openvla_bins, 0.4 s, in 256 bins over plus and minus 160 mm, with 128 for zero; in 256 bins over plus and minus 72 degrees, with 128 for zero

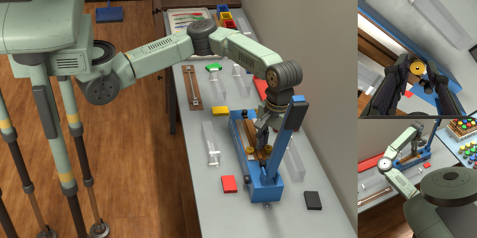R 259 77 1164, -1 75 66, 71 46 -53, 32. Base. Camera 921, 1 -76 -66

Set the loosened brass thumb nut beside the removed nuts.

128 127 127 127 179 172 30 128 128 128
